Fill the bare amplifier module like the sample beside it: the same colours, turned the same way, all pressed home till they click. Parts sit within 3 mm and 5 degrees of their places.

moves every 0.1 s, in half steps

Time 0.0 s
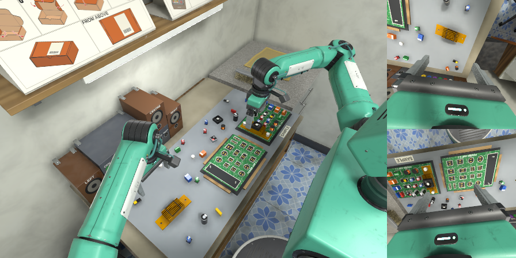C547 R553662410501600500441500419110e635619452 L460661343501600500441500419110e446617252

R501498497 L501498497
B500495498
B499482494
B499467489
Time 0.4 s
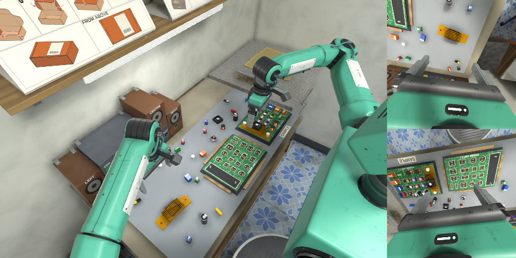C547 R556661413501600500440501420110e638619454 L462661347501600500440501420110e448617256

B499458487
B499459487
B499470490
B499487495
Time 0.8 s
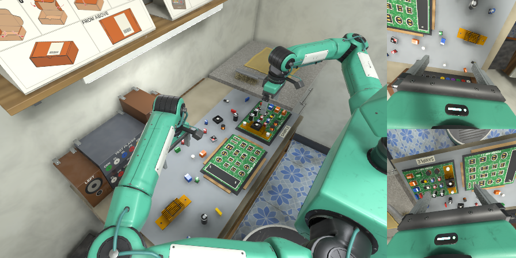C547 R573663430500600499437499422110e655619465 L477661367500600499437499422110e457617274

hold
hold
hold
hold
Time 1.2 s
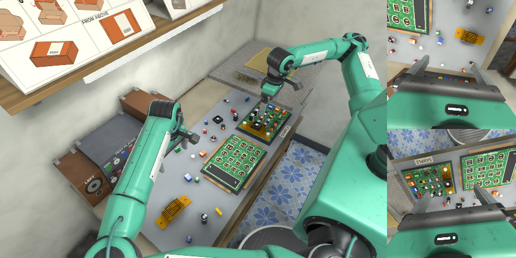C547 R570661426501600500438501422110e654619465 L474661364501600500437501422110e457617274

hold
hold
hold
hold
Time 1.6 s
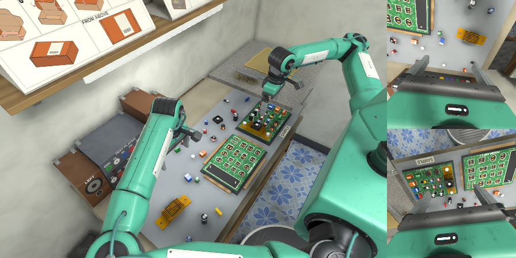C547 R571662428501600500437500422110e655619465 L475661365501600499437500422110e457617275

hold
R517498523 L498532485500478500460
R536498549 L497564470500452500460
R553498571 L493576454500430500460
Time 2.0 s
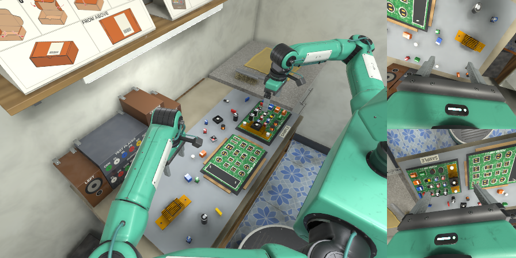C547 R576662435501600500438500422110e661621464 L474670361501600499458500409072e456621271

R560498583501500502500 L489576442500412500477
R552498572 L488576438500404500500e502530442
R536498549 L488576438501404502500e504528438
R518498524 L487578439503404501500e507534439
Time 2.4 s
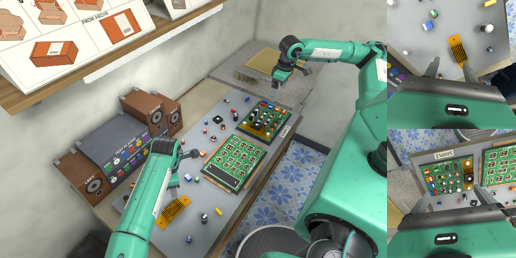C547 R585662448500600499438499422110e676626459 L472685350500600499519499402059e457627258

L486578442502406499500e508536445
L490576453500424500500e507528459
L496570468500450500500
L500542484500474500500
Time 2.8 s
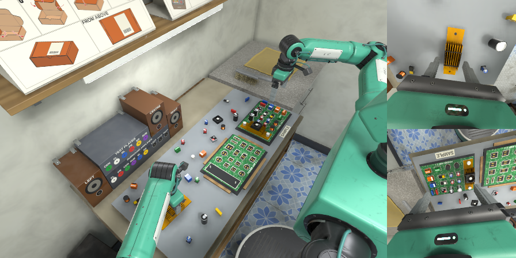C547 R586662449500600500438500422110e677626459 L469703339501600500570499428059e458634248

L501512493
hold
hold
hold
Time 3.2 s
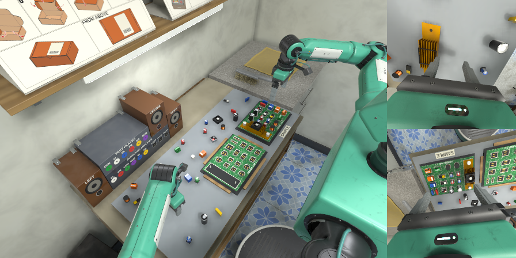C547 R586662449500600500437500422110e677626459 L469704339500600500571500429059e458635247

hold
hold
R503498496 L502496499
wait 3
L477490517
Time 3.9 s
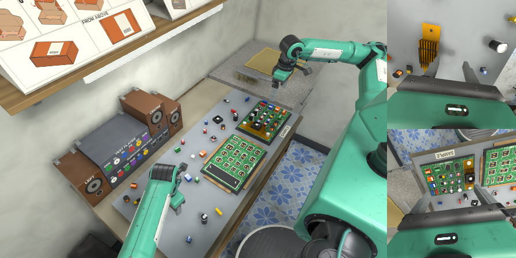C547 R586662449500600500437500422110e677626459 L469703339500600500571500429059e458635247

L454484537501502502500
L444496547
L448512543
L471512525
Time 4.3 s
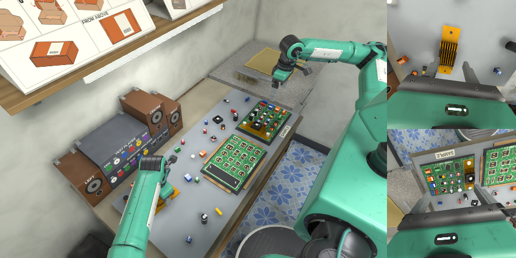C547 R586662449500600500437500422110e677626459 L458703348500600500570500429059e457635256

L492502507
R503496496
hold
L499502498
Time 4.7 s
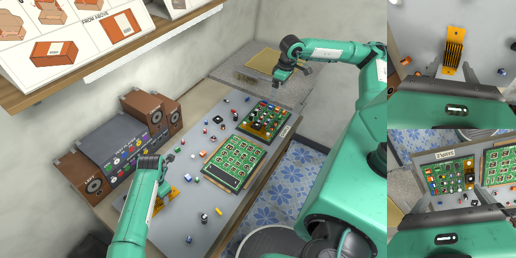C547 R586662449500600500437500422110e677626458 L457703349500600500570500429059e457636257

L502520499
L503536498
L503534498
L503524498
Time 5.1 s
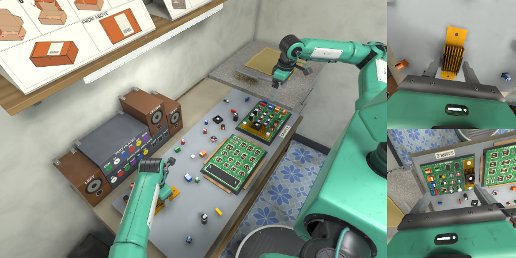C547 R586662449500600500437500422110e677626459 L458710349500600500570500429059e457638257

L501510497
hold
hold
hold
L502500499500500500460
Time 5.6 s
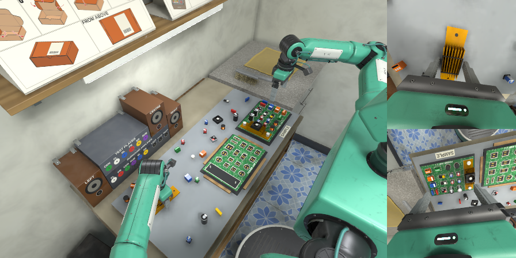C547 R586662449500600500437500422110e677626459 L458711349500600500570500429059e457639257

L502500499500500500460
L502498499500500500460
L501498497500500500490
L514478504500510500490
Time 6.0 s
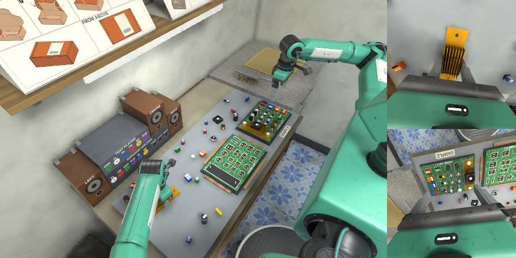C547 R586662449500600500437500422110e677626459 L458711349500600500570500429044e457639257

L540440514500528500490e496468518
L571432529500546500500e494464535
Re498492501 L599458539500564500500e492484552
L612486545500574500500
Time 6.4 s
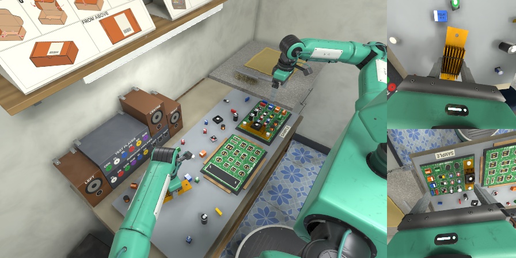C547 R586662449500600500437500422110e677626458 L472701355500600500543500410044e456634264

L613496547500576500500
L612498545500576500500
L615498546500576500500
L615498546500576500500
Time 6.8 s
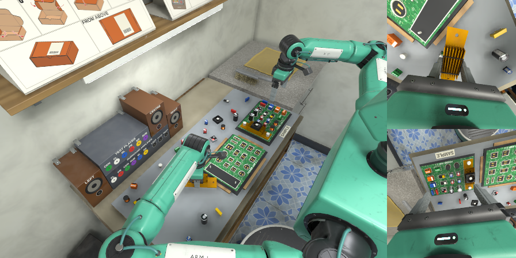C547 R586662449500600500437500422110e677625458 L497701366499600500486500401044e456635282

L614498544500576500500e518494602
L599498539500566500500e523498595
L573496528500548500500e521504571
Re497500502 L543496515499528498500e514502542
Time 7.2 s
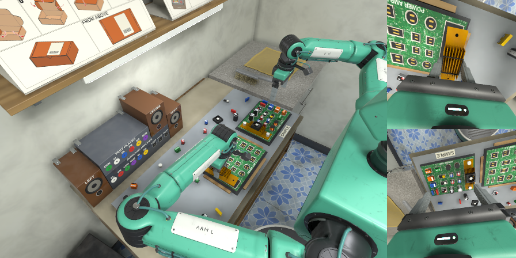C547 R586662449500600500437500422110e677625458 L516701374499600500444499417044e461634302

L517498502501512497500e507500517
hold
hold
hold
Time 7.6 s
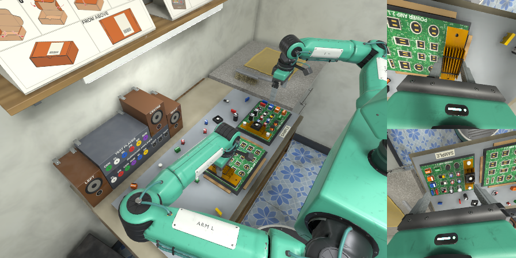C547 R586662449500600500438500422110e677625458 L520701375500600500437500423044e461634304

hold
L500506500
L500516500500498500500
L499518498
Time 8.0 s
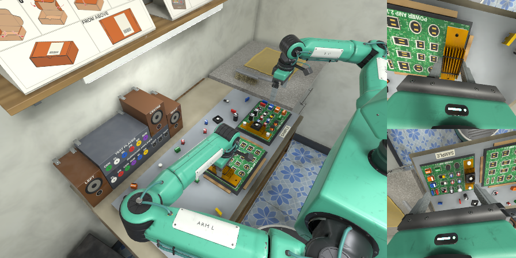C547 R586662449500600500437500422110e677625458 L520702376500600500437500422044e461636304

L499516498
L501514497502500499500
L501512497
L501506497
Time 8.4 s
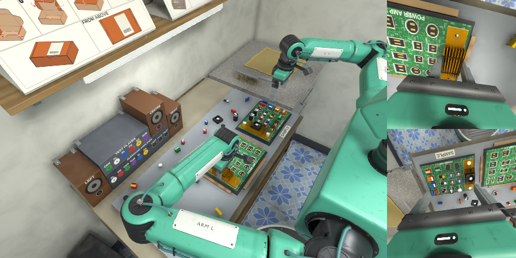C547 R586662449500600500437500422110e677625458 L520706376501600500437501422044e461638304

L501502497
L501502497
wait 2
L501502497500500500510
L501502497500500500506
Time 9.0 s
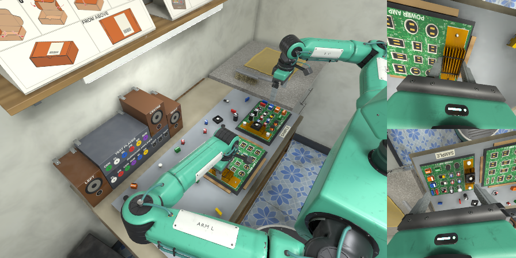C547 R586662449500600500437500422110e677625458 L520707376501600500437501422054e461638304

hold
hold
L501478497
L501440497
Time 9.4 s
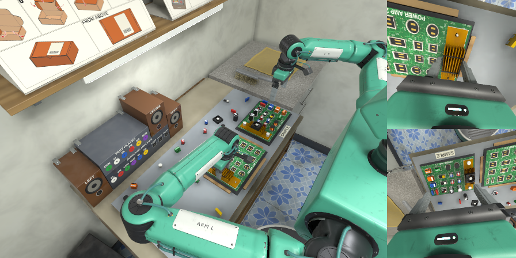C547 R586662449500600500437500422110e677625458 L520704376501600500437501422050e461637304

L486430492500494500500
L461450483500482500500
L429476475500470500500
L403490469500458500500
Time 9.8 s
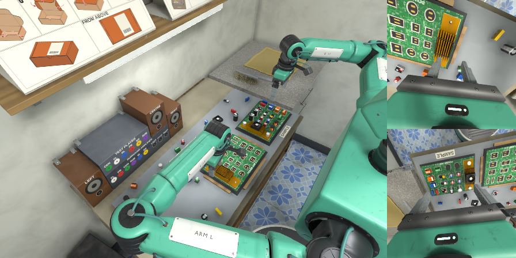C547 R586662449500600500437500422110e677625458 L509695372501600500451500413050e459632296

L391496465500450500500
L388498464500448500500
L388500464500450500500e491496427
L388498464500450500500e495494434
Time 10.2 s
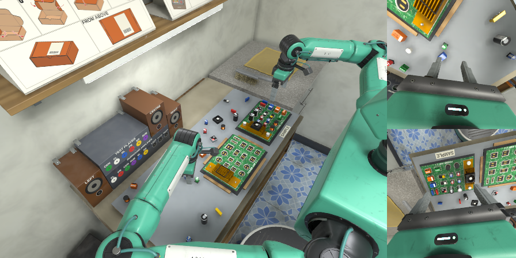C547 R586662449500600500437500422110e677625458 L484694365501600500488500401050e456631278

L388498464498450501500e499496441
L388498464498450501500
L388498464501450502500
L388498464501450502500
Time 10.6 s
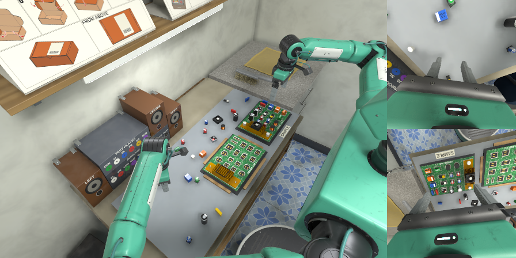C547 R586662449500600500437500422110e677625458 L459694358501600500527500404050e456631266

L387514462498450501500
L388538464498450501500
L403560469501456502500
L427570476501468502500
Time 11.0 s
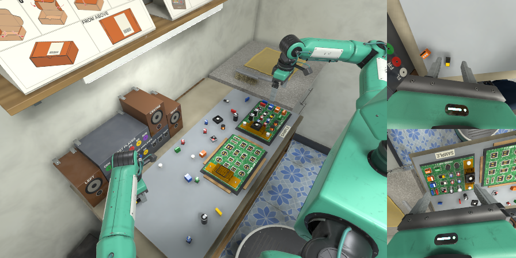C547 R586662449500600500437500422110e677625458 L436704351501600500558499419050e456635261

L457556485501480502500e500518504
L485526494
hold
hold
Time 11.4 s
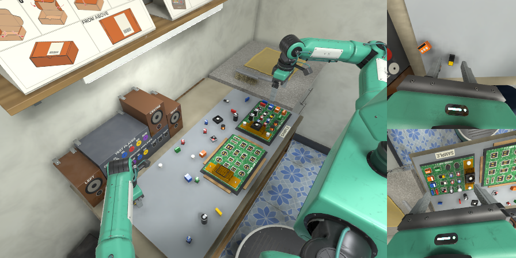C547 R586662449500600500437500422110e677625458 L433710350501600500563500422050e456637261

hold
hold
L502508499500500500479
L500516500
L500514500500502500500
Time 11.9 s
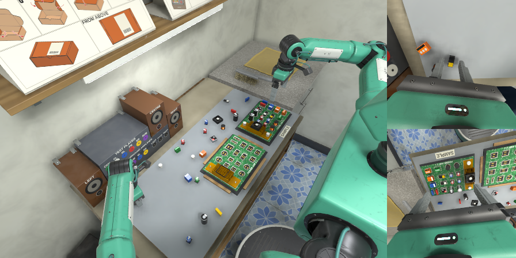C547 R586662449500600500437500422110e677625458 L433712350500600500563500422029e456638261

L499508498
L501504497
hold
hold
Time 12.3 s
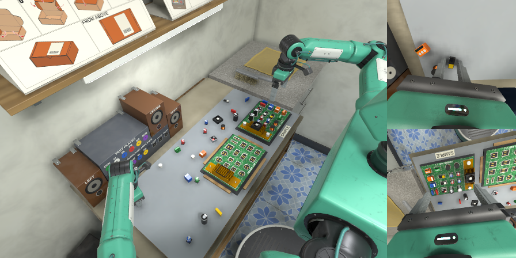C547 R586662449500600500437500422110e677625458 L433713350500600500562500422029e456638261

hold
L502498499500500500471
hold
hold
hold
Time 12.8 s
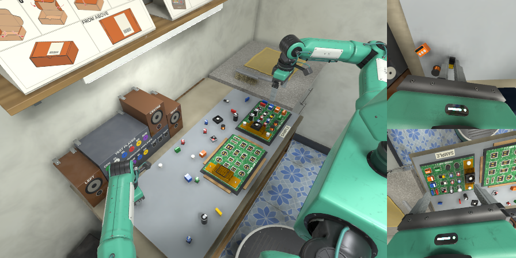C547 R586662449500600500437500422110e677625458 L433713350501600500562499422014e456638262

L514476504500498500500
L541440516
L571422529500496500500
L598430540500494500500
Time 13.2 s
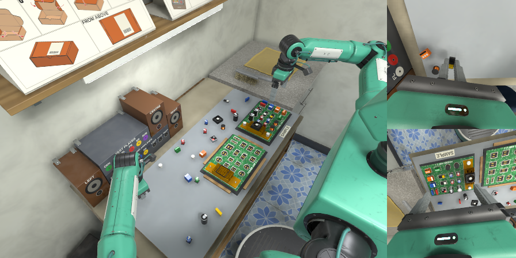C547 R586662449500600500437500422110e677625458 L441703354500600500564500423014e456635262

L613452547500494500500
L616478548499494498500
L614494549499494498500e499494560
L614500549500494500500
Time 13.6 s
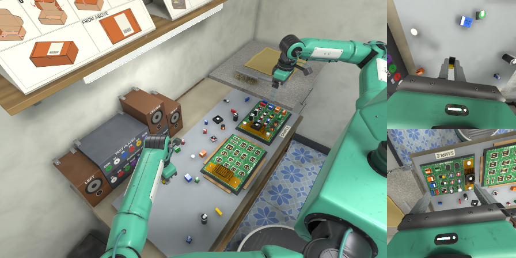C547 R586662449500600500437500422110e677625458 L465697364500600499567499426014e456632272

L616498548500494500500
L617500545501494497500
L613498547502494499500
L613498547502494499500
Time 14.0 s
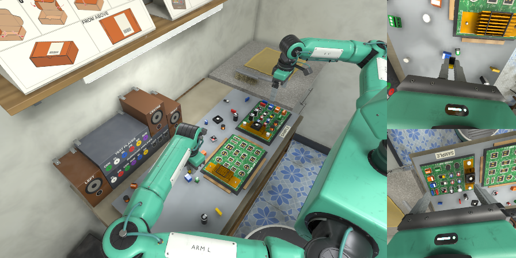C547 R586662449500600500437500422110e677625458 L491697375500600499571499429014e457633289

L615498546500494500500e523500595
L615498546500492500500e528500596
L613498547502492499500e537506599
L613498547502494499500e540504597
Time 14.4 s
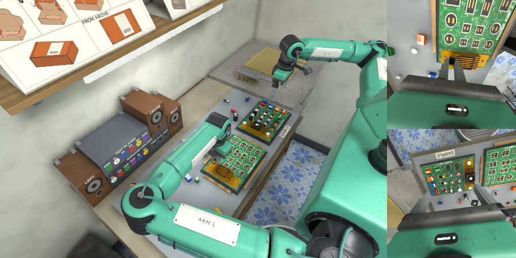C547 R586662449500600500437500422110e677625458 L516696386500600499574499433014e463633310

Re497502502 L613500547502494499500
L613502547502494499500
L600518540502496499500
L573550528500496500500
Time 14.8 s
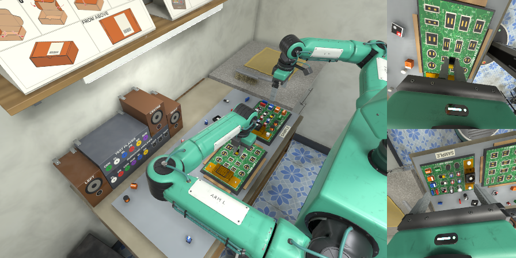C547 R586662449500600500438500422110e677625458 L538697395500600499577499436014e475634330

L543550515
L516524505
hold
L500498496
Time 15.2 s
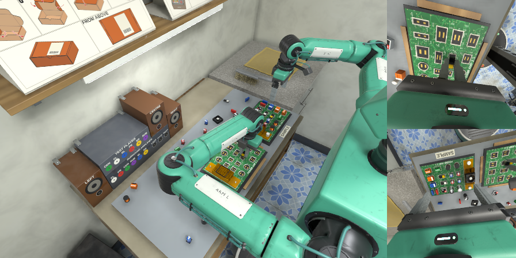C547 R586662449500600500438500422110e677625459 L545705399500600499578499437014e479638335

hold
hold
L501506497
L501512497
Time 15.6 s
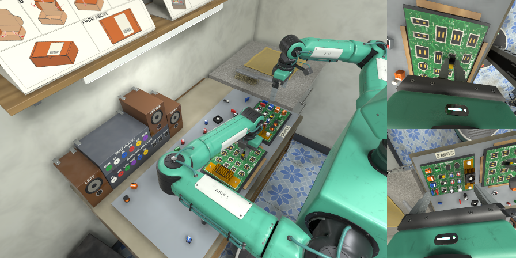C547 R586662449500600500437500422110e677625458 L546705398500600499578499437014e479638335

L501512497
L501512497
L501522497
L501532497
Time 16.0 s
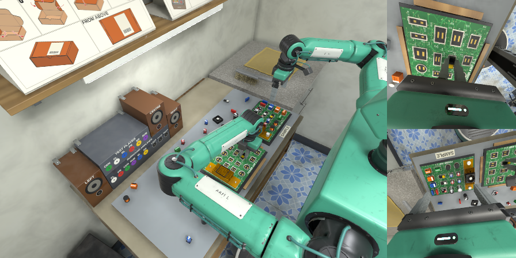C547 R586662449500600500437500422110e677625458 L546708398500600500578500437014e479640335

L501534497
L501530497
L501518497499500498500
L501504497
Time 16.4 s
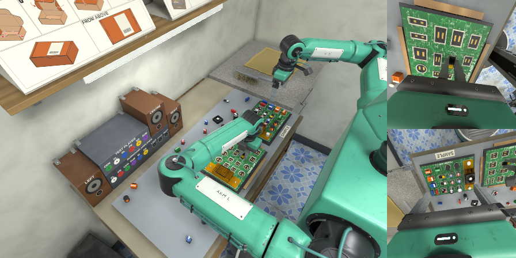C547 R586662449500600500438500422110e677625458 L546708399500600500578500437014e479640335

L501502497
hold
hold
hold
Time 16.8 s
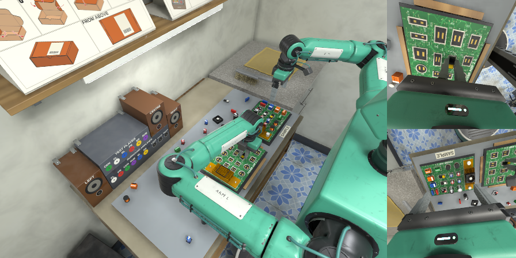C547 R586662449500600500437500422110e677625458 L546708399500600500578500437014e479640335

L501502497500500500516
hold
hold
hold
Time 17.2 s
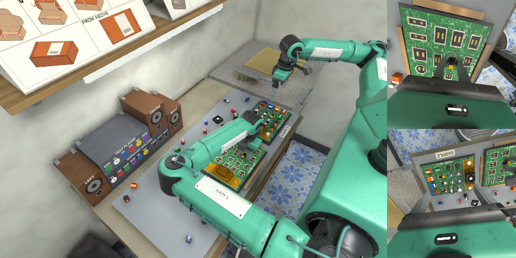C547 R586662449500600500437500422110e677625458 L546709399500600500578500437030e479640335

L501494497
L501480497
L496468497500498500500
L470476499500480500500
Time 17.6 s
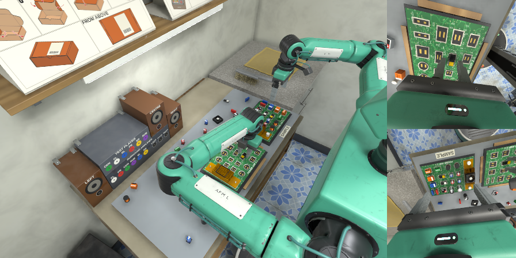C547 R586662449500600500437500422110e677625458 L545704399500600500579500439030e479638334

L438490500500458500500
L403498503500438500500
L381498504500422500500
L372498505500414500500
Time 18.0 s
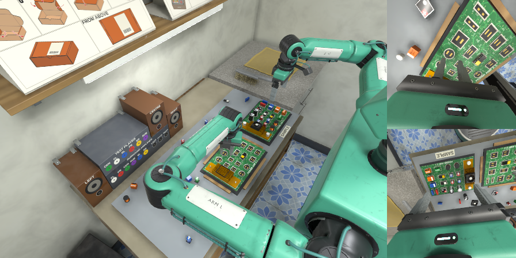C547 R586662449500600500438500422110e677625458 L522704400501600499599499486030e472638325

L372498505500414500500
L370498506501414502500
L374500504501418502500
L401508503501436502500
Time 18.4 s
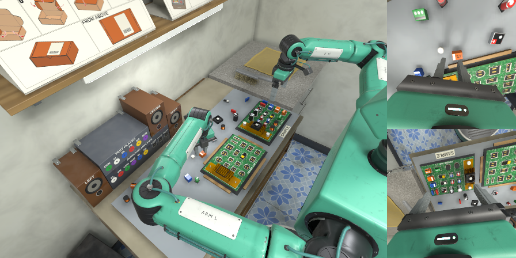C547 R586662449500600500437500422110e677625458 L495705402501600499589500547030e466638315

L434516500500456500500
L468510500500478500500
L490502499501494502500
hold
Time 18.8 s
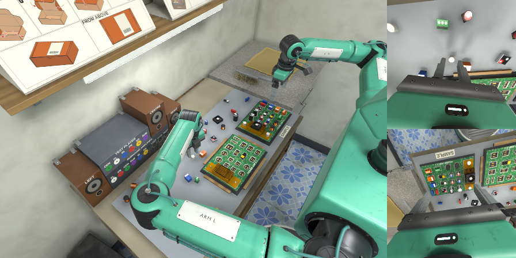C547 R586662449500600500437500422110e677625458 L489707402501600499581500559030e465640312

hold
L501498497
hold
L502506499
L502522499
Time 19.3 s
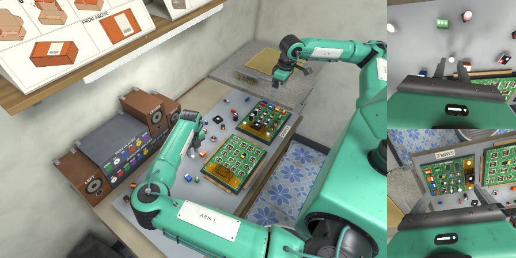C547 R586662449500600500437500422110e677625458 L489707402500600500581500559030e465640313

L501528497
L501522497
L501512497
hold
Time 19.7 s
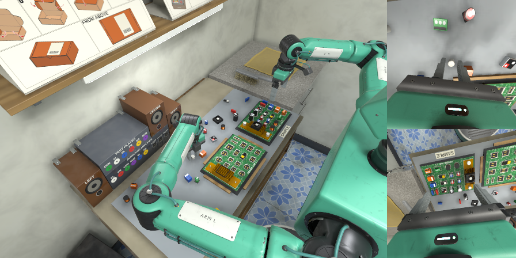C547 R586662449500600500437500422110e677625458 L489712402500600499581500559030e466643313

hold
hold
L501498497500500500470
hold
